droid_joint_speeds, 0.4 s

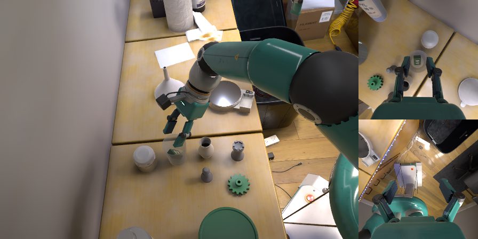R joints -10 28 79 -20 78 16, 524 -197 224, 0 0 -100, 0 -100 0, 96. L joints -3 37 91 -65 65 115, 568 338 125, 14 57 -81, 97 -24 0, 39. Torso joints 538. Camera 244 546 735, 47 -34 -82, -72 -68 -13

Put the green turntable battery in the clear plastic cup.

[0.00, 0.01, -0.01, 0.00, 0.00, 0.00, 0.00, -0.31, -0.15, -0.07, 0.20, 0.33, -0.08, 0.17, 0.000]
